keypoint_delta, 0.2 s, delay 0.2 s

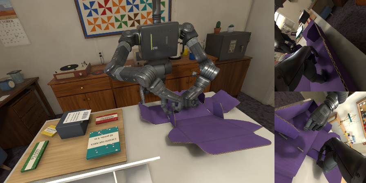R 126 396 454, 3 96 -28, 99 0 11, 0, tips 17 38 106, 19 52 109, 7 45 63, -10 42 56, -22 42 51. L 237 458 564, 2 98 -18, 98 1 18, 31, tips 16 -16 107, 16 -80 107, 6 -43 74, -10 -40 66, -21 -40 59. Base. Camera 458, -5 49 87, 99 10 0

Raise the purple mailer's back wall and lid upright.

R494508549502494483502494483t503517489i504483487m500500500r500499500l500500500 L499510500510499503501501500i498494504m500500499l500500500 B500500500
